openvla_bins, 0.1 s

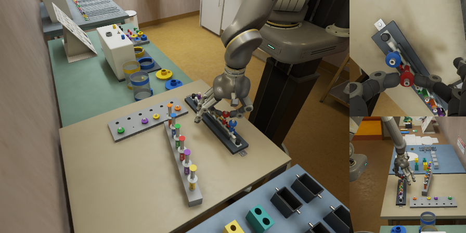R 179 -4 719, 2 71 70, -99 -10 13, 21, tips 0 -25 157, 30 95 176, 0 19 160, -30 95 176. Base. Camera 599, -4 -71 -70

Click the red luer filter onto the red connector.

128 130 129 128 128 128 11 128 128 128 128 128 128 128 128 128 128 128 128 128 128 128
